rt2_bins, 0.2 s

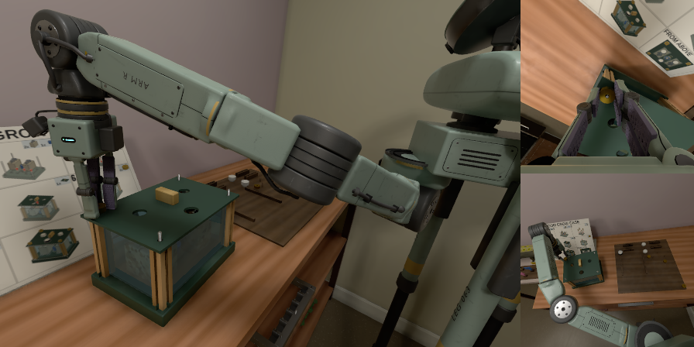R 766 314 175, 0 0 -100, 36 -93 0, 22. Base. Camera 400 586 395, 27 -90 -34, -94 -32 11

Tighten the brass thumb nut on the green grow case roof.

0 128 127 128 128 129 48 221 128 128 128
